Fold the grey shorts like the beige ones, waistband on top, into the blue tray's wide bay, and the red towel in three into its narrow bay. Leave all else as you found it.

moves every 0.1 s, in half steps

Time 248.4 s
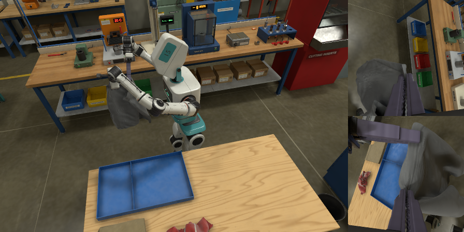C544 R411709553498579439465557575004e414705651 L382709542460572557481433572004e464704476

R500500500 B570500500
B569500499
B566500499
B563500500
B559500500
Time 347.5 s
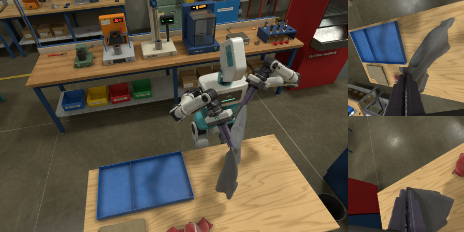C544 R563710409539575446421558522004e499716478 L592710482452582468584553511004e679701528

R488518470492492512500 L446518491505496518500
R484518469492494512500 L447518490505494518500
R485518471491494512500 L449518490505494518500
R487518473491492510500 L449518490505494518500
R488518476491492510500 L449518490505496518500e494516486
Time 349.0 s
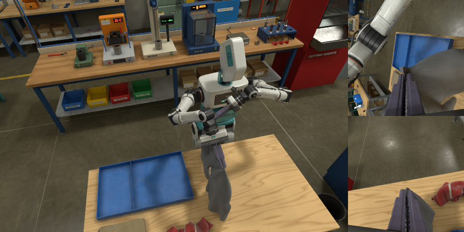C544 R553727391530575440406535497004e496724476 L547727471421559481548577542004e664718510

R492524490495494509500 L463524490514496516500
R495524495496494507500 L475524493514496516500
R499524498496494507500 L487526496514496516500
R504526499497494503500 L496528499510498509500
R512530501498496499500 L506530502506498500500
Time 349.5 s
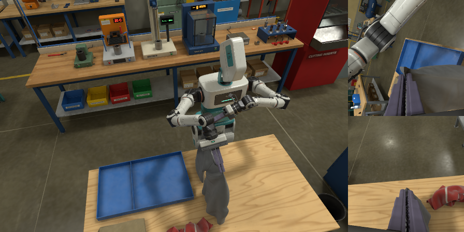C544 R552734389528574439405529490004e493728476 L541734469415550485536577553004e663727507

R521534506499496498500 L515534506505498495500e515504504
R529536508499496498500 L521536508504498495500e523502508
R539538511498496499500 L527538507503498497500
R545540510498496499500 L533538509503498497500
R553540512499496498500 L537542510505498495500
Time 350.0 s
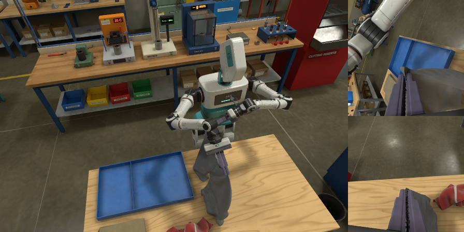C544 R561745391531573439405530487004e492734476 L547744471417554485538574556004e669730509

R556542515499496498500 L539544511505498495500
R558542516499496498500 L540542513505498495500
R560542514499496498500 L544542514505498495500
R560542514499496498500 L544544512504500495500
R558544516499494498500 L544546512504500495500e536514520
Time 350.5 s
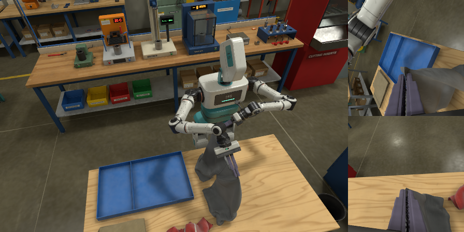C544 R577756395535572440407532483004e497740474 L558756474420558486540570560004e679736513

R554544515 L542544512505498495500
R552542514499496498500 L540542513505498495500
R550542514499496498500 L540544513
R545542510499496496500 L539542511499500496500
R544542512497496495500 L539542511
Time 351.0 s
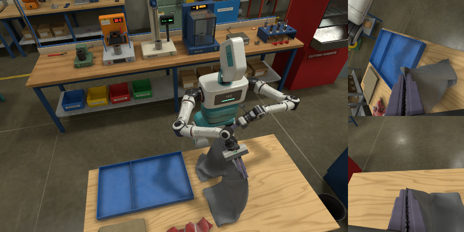C544 R591769399539571441408534480004e502745472 L570768477422561486541567562004e688741519

R542542512497496497500 L538544513499500498500
R542542512499494498500 L540544513497500497500
R542542512499494496500 L540544513497500495500e527512528
R540544513499496496500 L540544513e527510530
R540544513499496496500 L540542513499500498500
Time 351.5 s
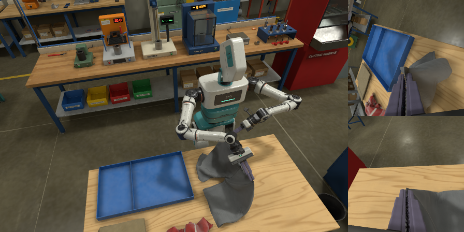C544 R602781402543569442410536476004e506752471 L581780480424563484543567560004e697747527

R542542512 L544544512497500497500
R542546514499496498500 L544544514497500497500
R540544513497496495500 L542544514499500498500
R540544513497496495500 L542546514499500496500
R540542511499496496500 L544544514497500495500
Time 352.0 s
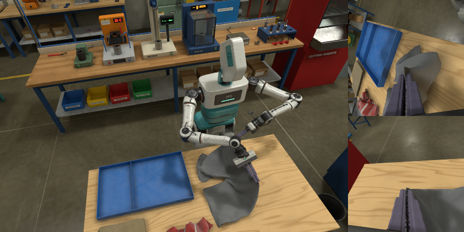C544 R614793406548566442412539473004e512759471 L592793484426565482545567559004e704752538

R542542514499496498500 L544544514
R542544514499496498500 L544544514499502498500
R542544514499496496500 L544544514499502498500
R544542514499496496500 L542542512497500495500e517502538
R542542512497496497500 L542542514
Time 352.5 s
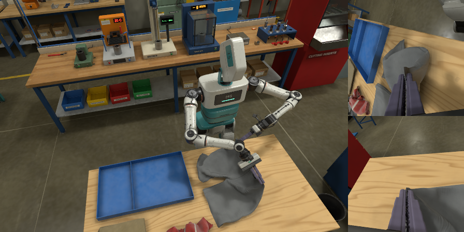C544 R625805410552565444414542469004e520765472 L604805487428566481547568557004e710756550

R542544514494496498500 L542544514
R544546514495496496500 L544548514501500498500
R544546514495496496500 L544548514501500496500
R542544514494496498500 L544546514
R541544516494496498500 L544544514501500496500
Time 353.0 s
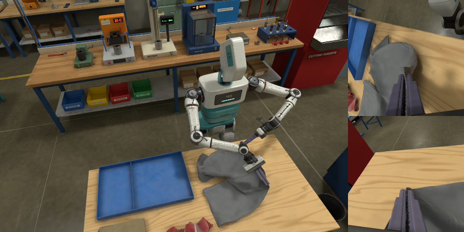C544 R637817413555561443416541464004e529772475 L616817491429568481548567557004e712759560

R543544516496496499500 L543544516501500496500
R546542515496496499500 L544542514501500496500
R546536513494496498500 L544538514503500497500
R544532512495498496500 L546532515
R544528514497498497500 L546528513501500498500
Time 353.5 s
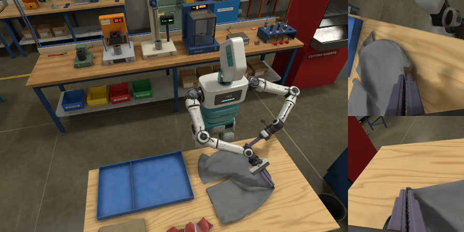C544 R649828417557558442418541460004e540778480 L628828495431570482550565557004e714760568

R548524515497496495500 L546524513
R548520513 L548520513
R548518513499498496500 L549518511e504488522
R546512513500498494500 L544514512
R527506507 L529508508
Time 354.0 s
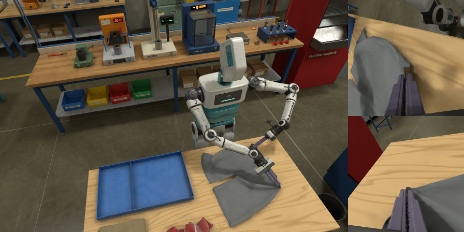C544 R662834421561555443421544458004e553780486 L641833499431570482550565557004e715758575

R508502502
hold
R500500500 L500500500
hold
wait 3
R502500499500500500510
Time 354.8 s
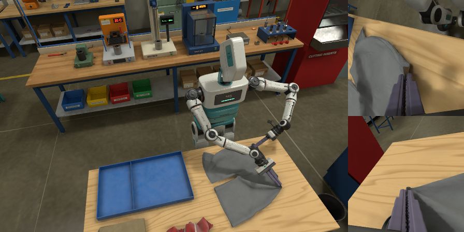C544 R663834421561555443421544458004e554781486 L642834499431570482550565557004e715758576

R502502499500500500509
hold
R502502499500500500515
hold
R502500499500500500512
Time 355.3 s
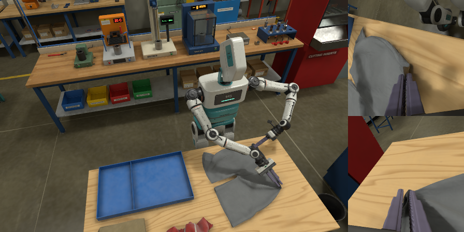C544 R664834421561555443421544458013e555780487 L642834499431570482550565557004e715758576

hold
R502502501
hold
hold
hold
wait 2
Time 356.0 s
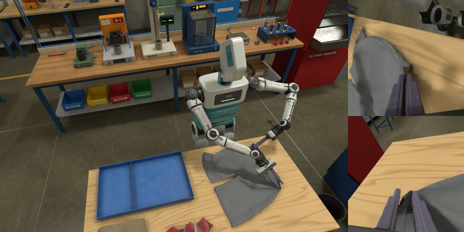C544 R664835421561555443421544458025e556780487 L642834499431570482550565557004e715758576

R515504500499500498500
R531510500498498493500
R536510504498498493500e540488519
R528504504498498493500e533480509
R518498501497498495500e520482503
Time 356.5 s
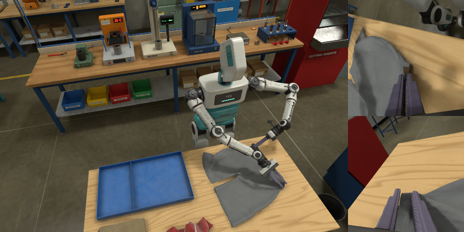C544 R671836421565550443424548456025e563778490 L642834499431570482550565557004e715758576

R508496500499500498500e511488499
R505486504e500486492
R505474505e494484486
R503464505502500501500e486482482
R503456505503500503503
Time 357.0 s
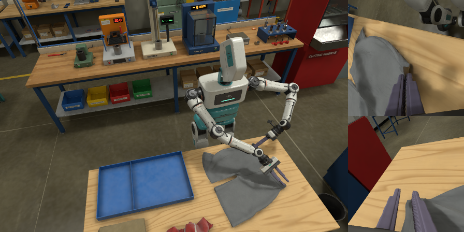C544 R673830422565550443424548457025e563774488 L642834499431570482550565557004e715758576

R498456508507502504500
R489456509512506503504
R475454514515510504500
R462452517519510505500
R453448520519510505500
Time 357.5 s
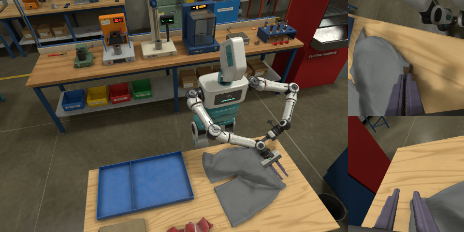C544 R666817426558560446419550469029e556765480 L642834499431570482550565557004e715758576

R449450519517510505500
R467470514512506503500
hold
R500500500
hold
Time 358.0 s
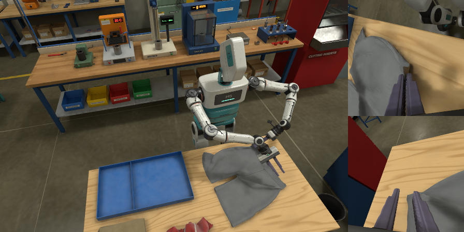C544 R661812428555565448417550475029e550761476 L642834499431570482550565557004e715758576

R496498501502502499503
R468494512509510498500
R439488525516518496500
R426484529520522495500
R425488531522522496504 L500500500
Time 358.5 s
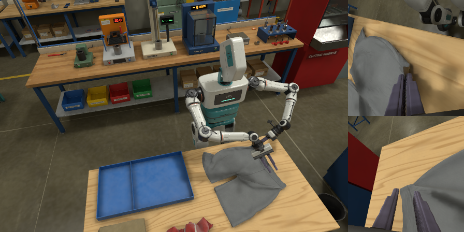C544 R648809433551569449417555493033e540761473 L642834499431570482550565557004e715758576

R427490532521522498500
R427492532521522498500
R429492532522522496500
R429494532522522496500
R431496533521522498500
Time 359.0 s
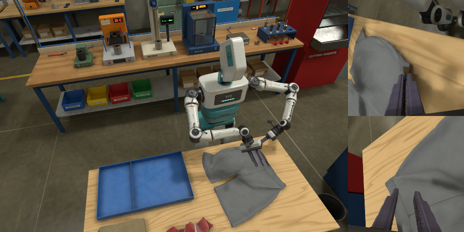C544 R628806442544577454421557520033e526761471 L642834499431570482550565557004e715758576

R433496533521522498503
R433498533521522498500
R433500531523522498500
R437500533523522498500
R439500533521524498500
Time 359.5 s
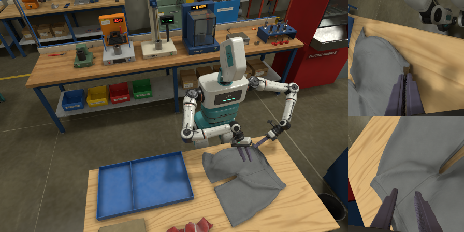C544 R611805451537585462429552547036e513761472 L642834499431570482550565557004e715758575

R441502534521528500500
R442504532520528501500
R444506530520528501500
R445506533520530501500
R445506533520530501500
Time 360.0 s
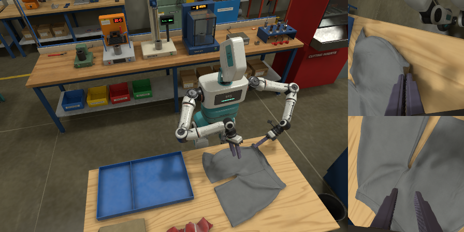C544 R595807460528591470446541574036e504762474 L642834499431570482550565557004e715758575

R445508533520530501500
R448512531520528501500
R450512532520528501500e472514513
R448512531520530501500
R448512531520530501500
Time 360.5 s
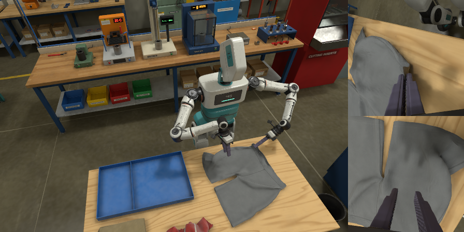C544 R580809469520596481470525592036e496765477 L642834499431570482550565557004e715758576

R448514531520528501500
R448516531518528501500
R448516531518530501500
R448518531518530501500
R448526531516530500500
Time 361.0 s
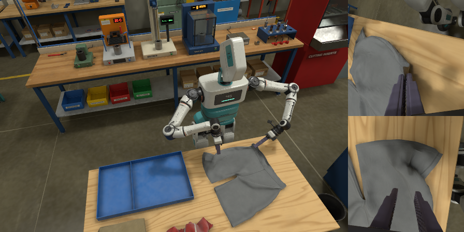C544 R566814477516598493497508600036e484767484 L642834499431570482550565557004e715758576

R446534531513528497500
R446542529511528497500
R446548529511530499500
R446554529511530499500
R451554526511528499500
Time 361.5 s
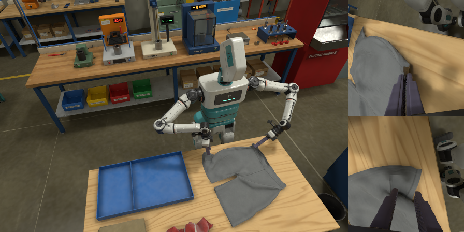C544 R553826485517599498522498597036e467767497 L642834499431570482550565557004e715758576

R469534516507518498500
hold
hold
hold
hold
hold
